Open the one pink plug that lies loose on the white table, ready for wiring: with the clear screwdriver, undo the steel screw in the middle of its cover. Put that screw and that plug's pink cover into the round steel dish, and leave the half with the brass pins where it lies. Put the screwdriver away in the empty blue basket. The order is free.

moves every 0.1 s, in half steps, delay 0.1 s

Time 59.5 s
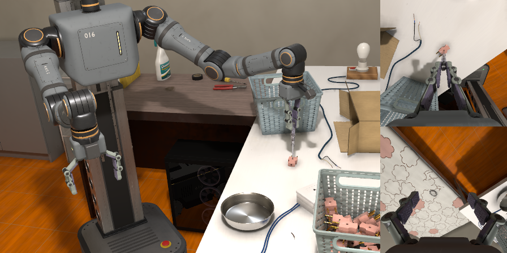C525 R421655504500600500589500546106e385626572 L564665594500600500412500453011e508628650

L496480502
hold
hold
hold
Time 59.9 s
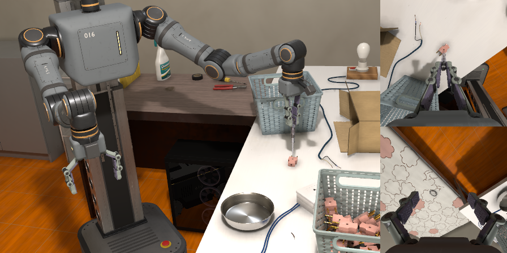C525 R421655504500600500589500546106e385626573 L564662594500600500411500454011e508627649

R496494502 L498492501
R496482502e501480497 L496480502e500482496
R496464502e501462497 L496462502e500464496
R496446502e501446497 L497446503e500450496
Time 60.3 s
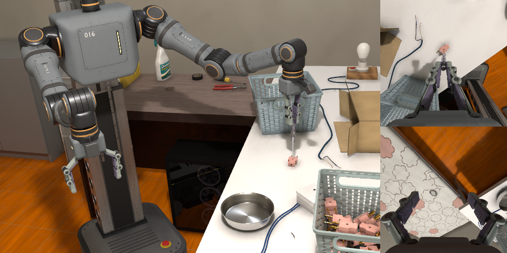C525 R421653504500600500589500546106e385625572 L564660594500600500411500454011e508626649

R497440503e503442497 L497438503e499444494
R497442503e503444497 L496442502e499446494
R498448501e501446497 L496448502e499448494
R498452501e501448497 L496452502e499450494
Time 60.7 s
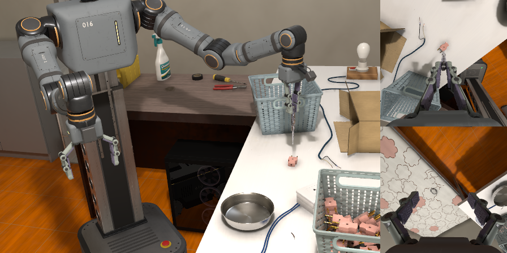C525 R420643505500600500589500546106e385616572 L564650594500600500411500454011e509617649

R498454501e501448497 L496452502e499450494
R496462502e500454500 L496460502e498452496
R497476503e500466500 L496476502e497466497
hold
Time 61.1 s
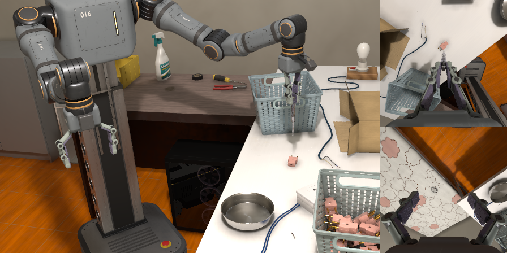C525 R421635504500600500589500546106e385606572 L564642594500600500411500454011e508607649

R496498502
hold
hold
hold
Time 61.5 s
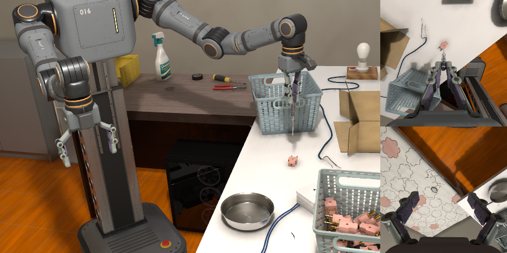C525 R421635504500600500589500546106e385606573 L564642594500600500411500454011e508607649

L543468527493530490500
L585444554488560479500
L612436584493574475500
L606446606500572476500
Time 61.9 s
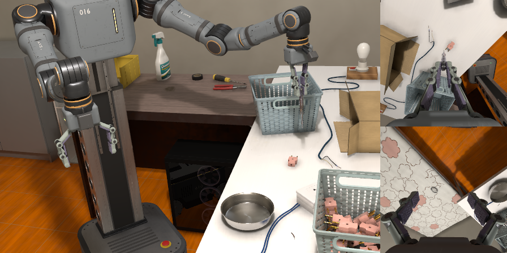C525 R420635504500600500589500546106e385606572 L576635601508600495402507480011e513604656

L595458620510564478500
L584462629516560482500
L571466635522558486500
L561468641525560491500
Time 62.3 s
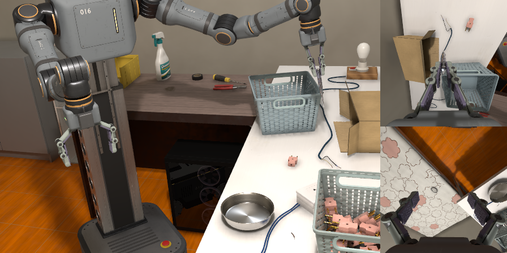C525 R421635505500600500589500546106e385606572 L592629621517598496403518516011e518600666

L549470649529562496500
L535472653531566501500
L516476653532576512500
L495480647532588523500
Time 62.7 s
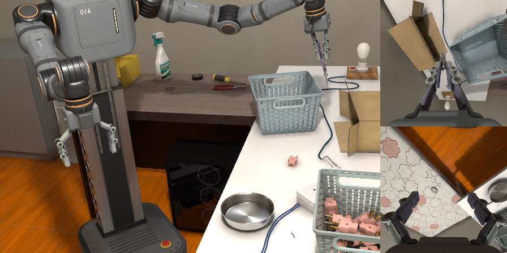C525 R421635504500600500589500546106e385606572 L601624648519598506418513556011e522594681

L470498610526602534500
L450522570519612542500
L436566539518610549500
L428604530519604553500
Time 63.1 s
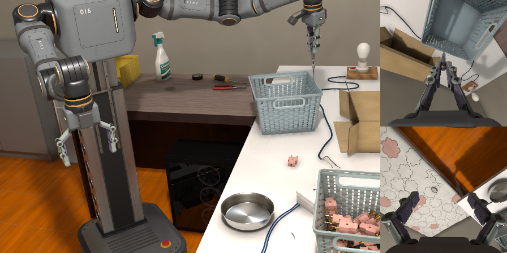C525 R420635505500600500589500546106e385606572 L596625666505599513468489594011e523589693

L423628534517594554500
L421630544515588553500
L417624555509582555500
L412618559504578557500
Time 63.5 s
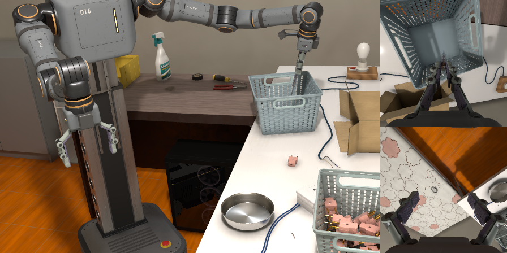C525 R421635504500600500589500546106e385606572 L582651674481594529539480590011e519599695

L416606557498568554500
L427596548494556546500
L457578526493536527500
L486566502491518509500
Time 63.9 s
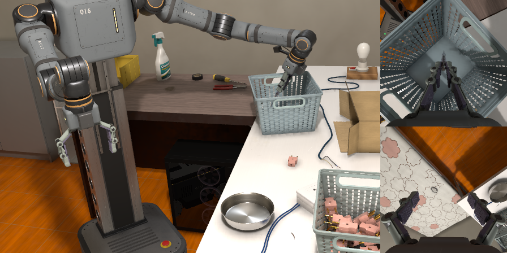C525 R420635505500600500589500546106e385606572 L569670683467587537572499569011e515606696

L512554482484506489500
L525552472478502479500
L530558469472500471500
L529562472466500467500
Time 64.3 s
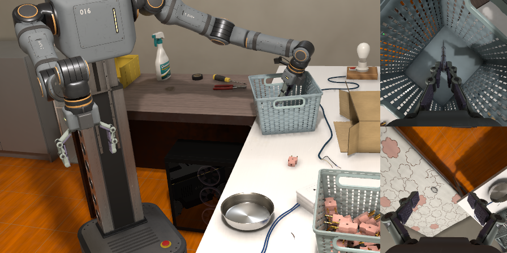C525 R420635504500600500589500546106e385606572 L573681678475593527574500567012e514609695

L523562477462500464500
L516558482463500466500
L507550486467498471500
L502538490473498479500
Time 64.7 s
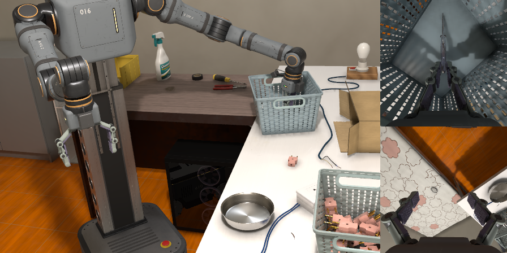C525 R420635505500600500589500546106e385606572 L576692675494600508574499567012e511607706

R498500501 L498522495483498486500
L498508496490500493518
hold
hold
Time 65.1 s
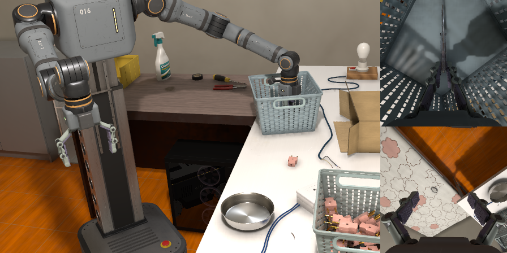C525 R420635505500600500589500546106e385606572 L576695674500600501574500567012e511605710

hold
hold
L496494502
hold
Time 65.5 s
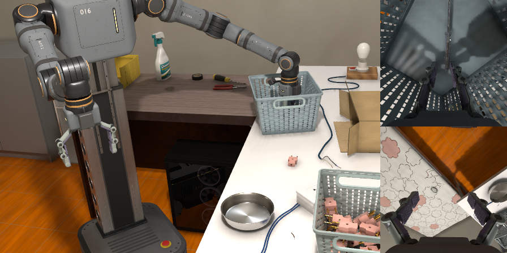C525 R421635505500600500589500546106e385606572 L576695674500600500574500567030e511606710

hold
hold
hold
hold
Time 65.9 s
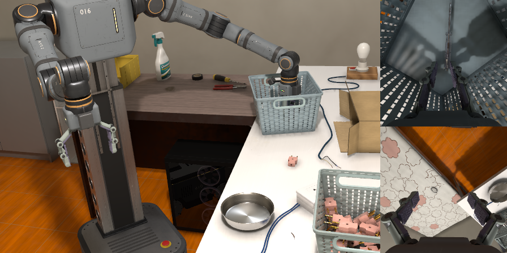C525 R421635505500600500589500546106e385606572 L576695674500600500574500567030e511605710

hold
hold
hold
hold
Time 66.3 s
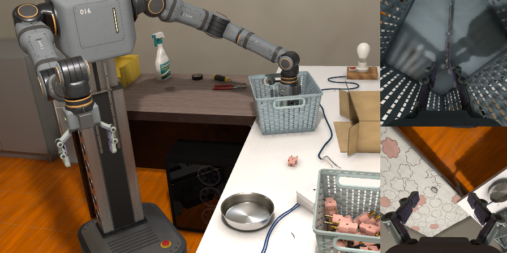C525 R421635505500600500589500546106e385606572 L576695674500600500574500567030e511605710

hold
L497462503505490502500
L494430505514474502500
L489408509533442505500
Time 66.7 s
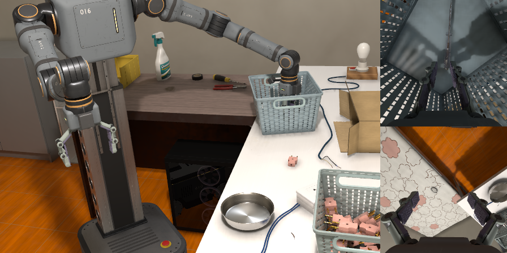C525 R421635505500600500589500546106e385606572 L576690674499600503570499572030e512601711

L484406509547410503500
L490394493551388497500
L499382472545386484516
L519374444528402470500
